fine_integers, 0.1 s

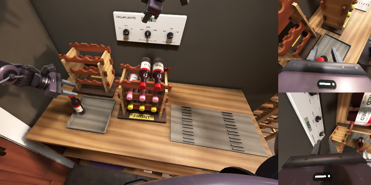R 700 -166 521, 62 17 -77, -77 32 -55, 26. L 619 218 237, 21 -60 -77, -98 -12 -18, 48. Base. Head -12 50. Camera 132 -15 729, 62 -14 -77, -21 -98 0
70039,-16586,52093,-14982,19772,-3357,2631,61883,21831,23657,19578,-18527,8688,4752,0,0,0,-2112,8737

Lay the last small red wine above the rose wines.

70035,-16630,52090,-14981,19774,-3348,2631,63061,24544,22938,20054,-17645,7239,4752,3,1,-1,-2089,8737
